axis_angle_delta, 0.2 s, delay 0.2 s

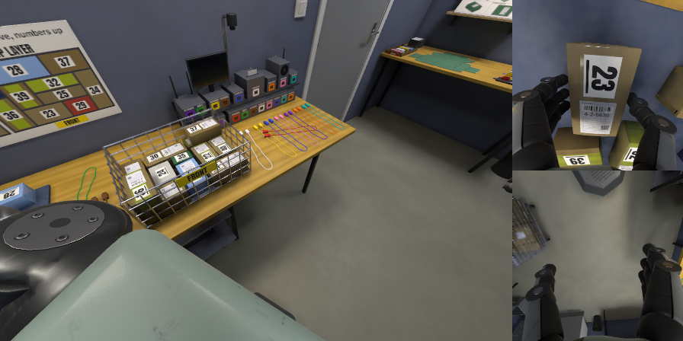R 438 -304 395, 0 0 -100, 48 88 0, 126, tips 0 -75 145, 23 74 147, 0 74 147, -23 74 147. L -192 788 57, 0 0 -100, -95 32 0, 86, tips 0 52 145, 23 -51 147, 0 -51 146, -23 -51 147. Base. Head 29 49. Camera 119 39 615, 58 32 -75, 48 -88 0

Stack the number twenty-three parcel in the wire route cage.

right position: 0.0 0.0 0.0; index: 0.0 0.0 0.0; middle: 0.0 0.0 0.0; ring: 0.0 0.0 0.0
left position: 0.0 0.0 0.0; rotation: 0.96 0.27 0.08 0.1; gripper: 6.1; thumb: 0.0 -1.0 0.0; index: 0.0 0.9 0.0; middle: 0.0 1.0 0.0; ring: 0.0 1.0 0.0
base: 0.0 0.0 0.0
